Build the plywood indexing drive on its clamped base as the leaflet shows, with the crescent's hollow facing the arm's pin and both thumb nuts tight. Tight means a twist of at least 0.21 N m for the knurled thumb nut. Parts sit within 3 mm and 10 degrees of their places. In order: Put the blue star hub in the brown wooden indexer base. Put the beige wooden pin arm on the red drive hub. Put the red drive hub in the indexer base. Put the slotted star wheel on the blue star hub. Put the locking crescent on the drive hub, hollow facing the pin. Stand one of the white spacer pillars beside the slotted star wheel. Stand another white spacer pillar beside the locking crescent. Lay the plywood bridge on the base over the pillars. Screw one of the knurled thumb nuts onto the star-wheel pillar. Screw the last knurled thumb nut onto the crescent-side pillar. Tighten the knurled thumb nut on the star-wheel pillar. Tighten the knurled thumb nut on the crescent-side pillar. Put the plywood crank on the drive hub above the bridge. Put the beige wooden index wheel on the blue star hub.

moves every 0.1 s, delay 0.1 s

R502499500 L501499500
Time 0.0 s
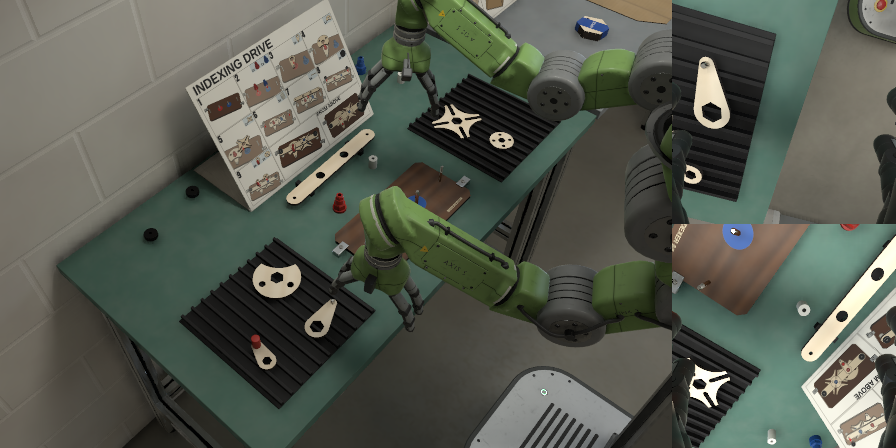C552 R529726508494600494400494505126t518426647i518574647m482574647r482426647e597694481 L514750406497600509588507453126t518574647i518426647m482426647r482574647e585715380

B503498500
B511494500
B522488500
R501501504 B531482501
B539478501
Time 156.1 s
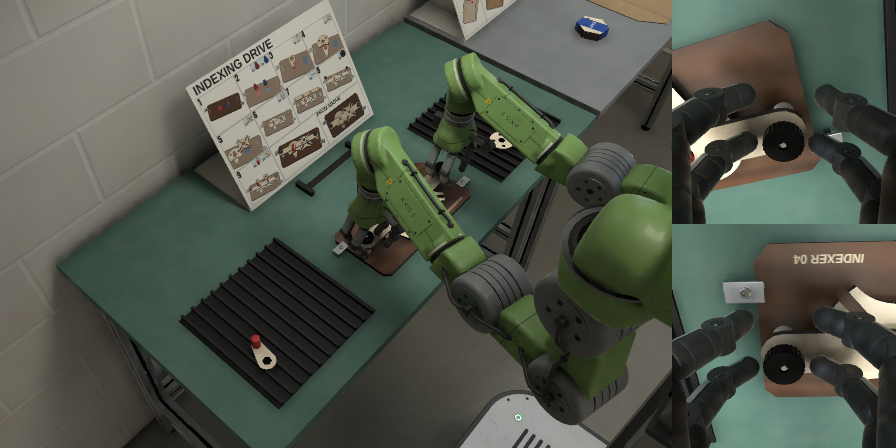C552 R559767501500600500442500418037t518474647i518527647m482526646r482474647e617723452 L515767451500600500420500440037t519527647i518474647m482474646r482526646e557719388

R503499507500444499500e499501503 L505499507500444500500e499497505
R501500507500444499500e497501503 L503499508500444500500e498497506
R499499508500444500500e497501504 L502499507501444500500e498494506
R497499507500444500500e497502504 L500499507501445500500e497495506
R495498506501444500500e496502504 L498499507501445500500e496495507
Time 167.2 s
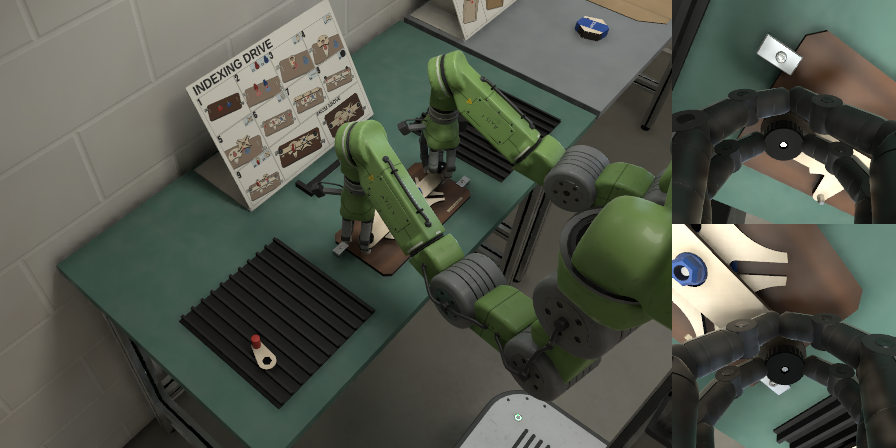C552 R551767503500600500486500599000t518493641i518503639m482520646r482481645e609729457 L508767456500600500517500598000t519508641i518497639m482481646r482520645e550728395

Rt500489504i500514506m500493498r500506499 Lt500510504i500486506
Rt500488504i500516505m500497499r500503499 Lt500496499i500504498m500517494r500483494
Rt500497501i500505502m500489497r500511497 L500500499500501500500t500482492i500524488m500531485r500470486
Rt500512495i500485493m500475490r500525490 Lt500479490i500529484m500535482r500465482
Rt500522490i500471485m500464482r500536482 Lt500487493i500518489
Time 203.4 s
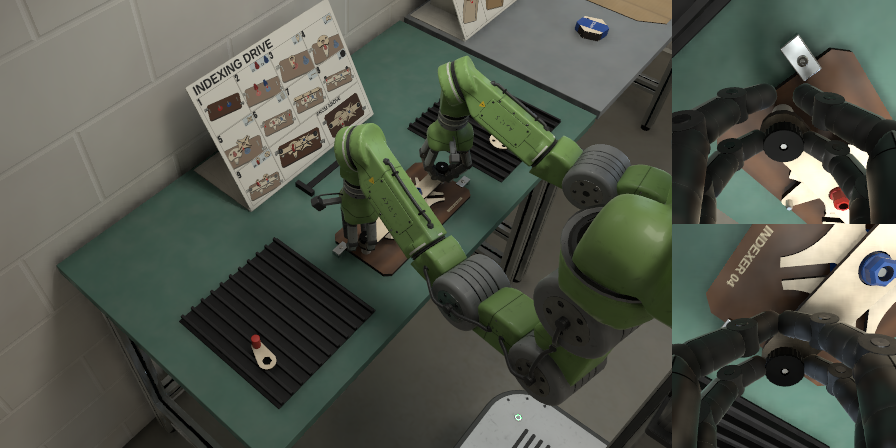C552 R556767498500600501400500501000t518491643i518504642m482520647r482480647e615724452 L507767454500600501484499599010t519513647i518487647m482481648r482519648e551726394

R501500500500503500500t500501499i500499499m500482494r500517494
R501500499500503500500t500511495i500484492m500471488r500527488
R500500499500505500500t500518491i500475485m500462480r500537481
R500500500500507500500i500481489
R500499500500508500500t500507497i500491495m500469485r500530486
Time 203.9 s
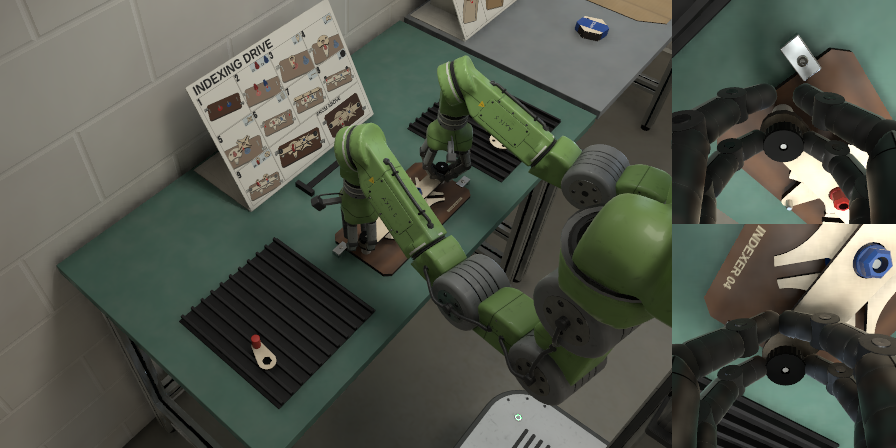C552 R555767499500600501400500508000t518492642i518503641m482520648r482481647e615724453 L507767454500600500484500599010t519513647i518487647m482481648r482519648e551726394

R500499500500509500500t500499501i500500501m500478492r500520493
R499500500500510500500t500492503i500510505m500489497r500510497
R499500499500510501500t500492503i500511505m500490498r500508498
R500499499500510501500t500496501i500507502m500488496r500511496
R500500500500510500500t500507497i500491495m500477491r500523491
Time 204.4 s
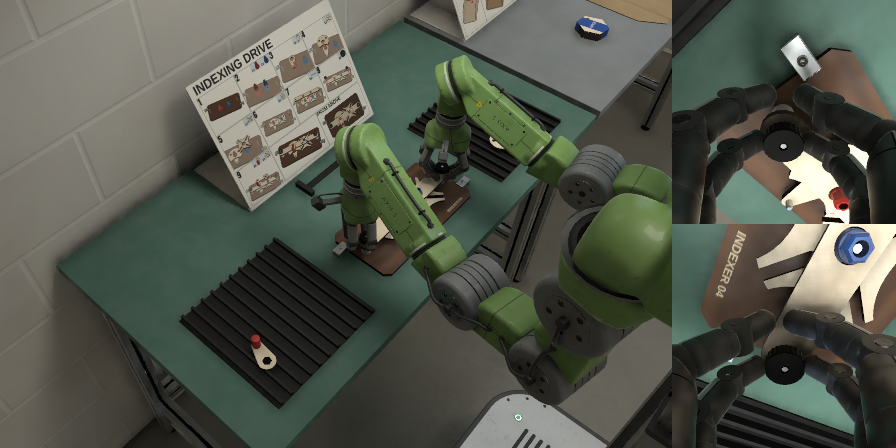C552 R554767499500600501403500524008t518486645i518510644m482520648r482480648e614725453 L507767454500600500484500599010t519513647i518487647m482481648r482519648e551726394

R500500500500508500500t500517492i500477488m500465483r500533484
R500499500500506500500t500519491i500474485m500460478r500539479
R501499500500498500500t500513493i500482489 L501499499500500500500
hold
Rt500512493i500484490
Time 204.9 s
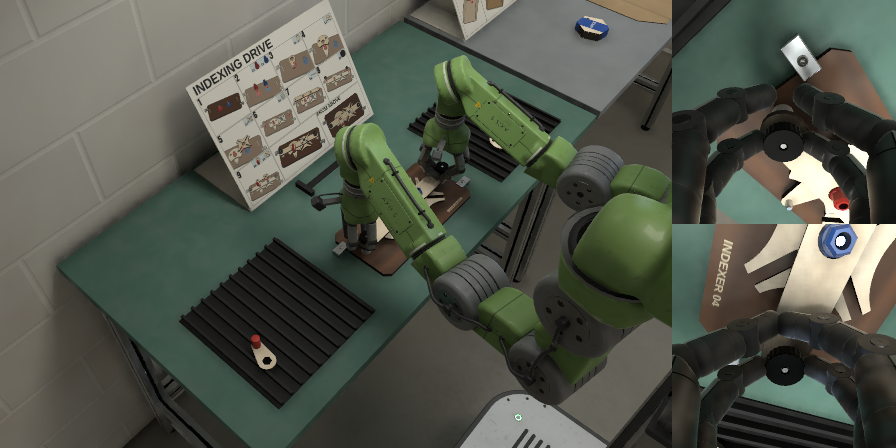C552 R554767499500600501405500532000t518492642i518503640m482519647r482481647e613726453 L507767454500600500484500599010t519513647i518487647m482481648r482519648e551726394

Rt500511493
Rt500510493i500485490
Rt500504496i500493495m500468485r500531485
Rt500498500i500502500m500477491r500522491
Rt500491503i500512505m500488496r500512496
Rt500490504i500514506m500491498r500509498
R501500499t500499501i500503502m500482494r500518494
Rt500513494i500483491m500468485r500531485
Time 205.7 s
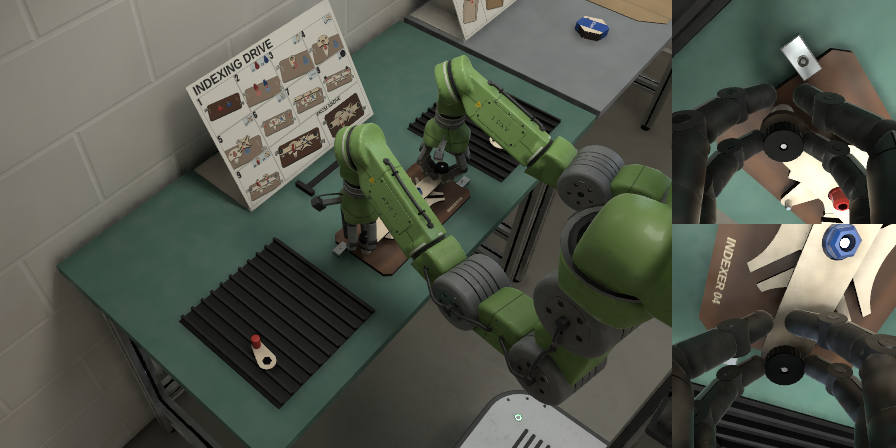C552 R554767499500600501405500531011t518484644i518511644m482520648r482480647e613726453 L507767454500600500483500599010t519513647i518487647m482481648r482519648e551726394

Rt500522489i500471482m500459476r500541477
Rt500517492i500477486m500459477
Rt500509496i500487493m500464481r500536482
Rt500502499i500496499m500473488r500527488
Rt500495502i500505503m500482494r500517494
Rt500489504i500513506m500491498r500509498
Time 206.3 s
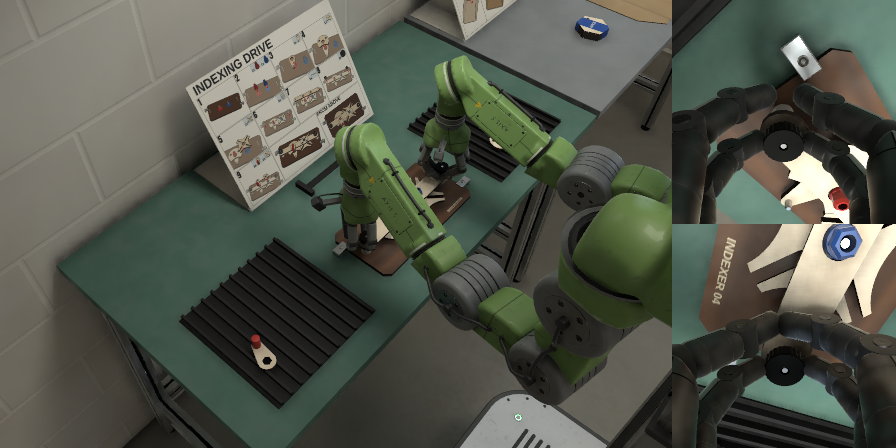C552 R554767499500600501405500531000t518492641i518504640m482520647r482481647e613726453 L507767454500600500483500599010t519513647i518487647m482481648r482519648e551726394

Ri500512505
Rt500505498i500494497m500476490r500523491
Rt500519491i500476486m500463481r500536481
Rt500522490i500472483m500459477r500540477
Rt500513493i500482489r500540478
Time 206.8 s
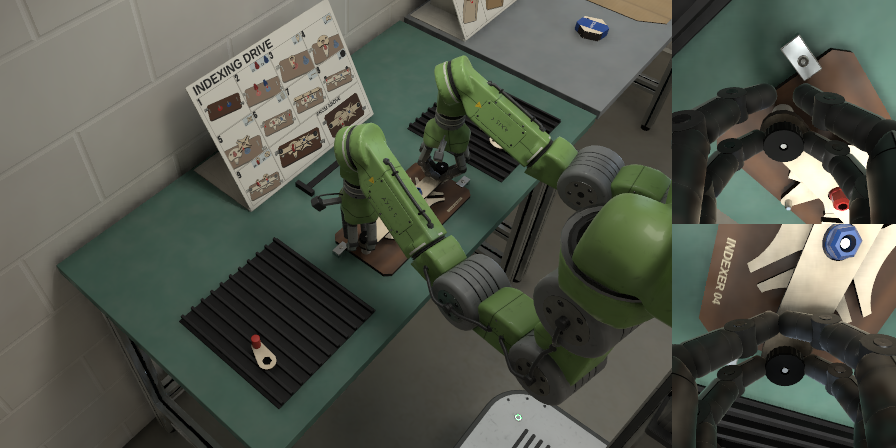C552 R554767499500600501405500531000t518492641i518503640m482520647r482481647e613726453 L507767454500600500483500599010t519513647i518487647m482481648r482519648e551726394

Rt500506498i500491496m500468485r500531486
Rt500498501i500500501m500477491r500522492
Rt500492503i500510504m500487496r500512496
Rt500490503i500513505m500491497r500509498
Rt500497501i500504502m500484495r500516495
Rt500511495i500486493m500470487r500529487
Rt500522489i500471483m500459477r500540477
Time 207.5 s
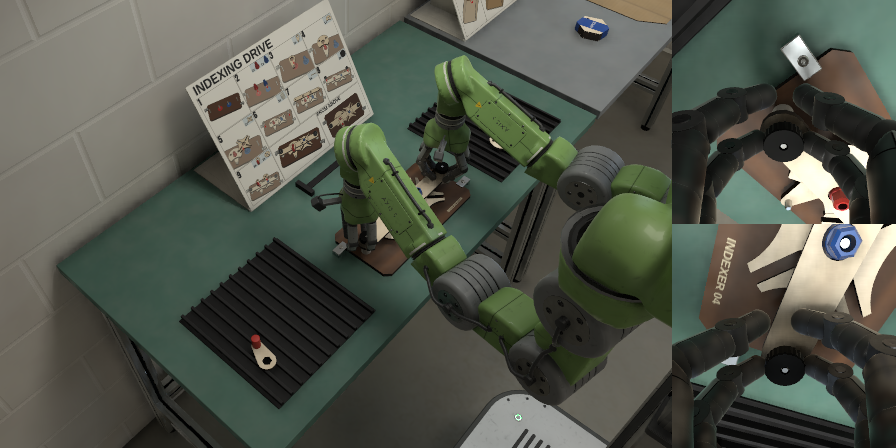C552 R554767499500600501405500531013t518484644i518513644m482520648r482480648e613726453 L507767454500600500483500599010t519513647i518487647m482481648r482519648e551726394

Rt500518491i500476485
Rt500509496i500486493m500463481r500536482
Rt500502499i500496498m500472488r500527488
Rt500496502i500505503m500482494r500517494
Rt500490504i500513506m500491498r500508498
Ri500512505
